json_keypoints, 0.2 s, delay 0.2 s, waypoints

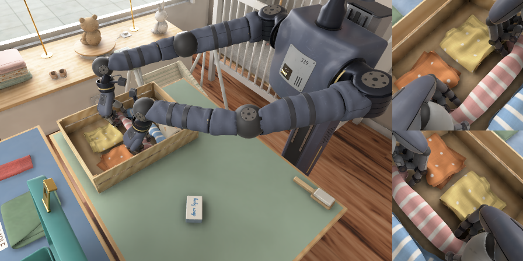R 669 -278 832, -47 -4 -88, 75 50 -42, 16, tips 15 25 124, 15 69 125, 6 44 74, -10 41 65, -22 40 59. L 630 -126 832, -43 -21 -88, -90 6 42, 16, tips 15 -25 124, 15 -69 125, 7 -43 74, -10 -41 65, -22 -39 59. Base. Camera 749 553 1604, -31 -62 -72, -91 41 3
{"right": {"points": [725.8, -273.4, 937.9, 655.8, -286.9, 839.7, 682.9, -268.7, 824.5], "thumb": [15.0, 25.2, 124.4], "index": [14.9, 68.8, 125.4], "middle": [6.3, 43.5, 73.7], "ring": [-9.8, 41.1, 65.4], "little": [-21.6, 39.9, 58.7]}, "left": {"points": [680.9, -101.1, 937.9, 613.5, -124.8, 839.8, 645.8, -126.9, 824.6], "thumb": [14.9, -25.2, 124.4], "index": [15.0, -68.9, 125.5], "middle": [6.6, -43.1, 73.7], "ring": [-10.0, -41.1, 65.2], "little": [-21.7, -39.1, 59.2]}, "base": [0.0, 0.0, 0.000]}

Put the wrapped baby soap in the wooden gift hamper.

{"right": {"points": [727.1, -273.0, 937.8, 652.3, -289.1, 842.5, 686.9, -265.8, 822.6], "thumb": [15.0, 18.2, 124.4], "index": [15.0, 75.8, 125.4], "middle": [6.2, 43.3, 74.6], "ring": [-9.8, 40.2, 65.9], "little": [-21.5, 38.9, 59.6]}, "left": {"points": [681.4, -100.4, 939.5, 609.6, -123.7, 843.5, 650.8, -126.5, 824.1], "thumb": [14.9, -18.3, 124.4], "index": [15.0, -74.9, 125.5], "middle": [6.4, -43.4, 73.7], "ring": [-10.0, -40.1, 66.2], "little": [-21.6, -39.2, 59.6]}}
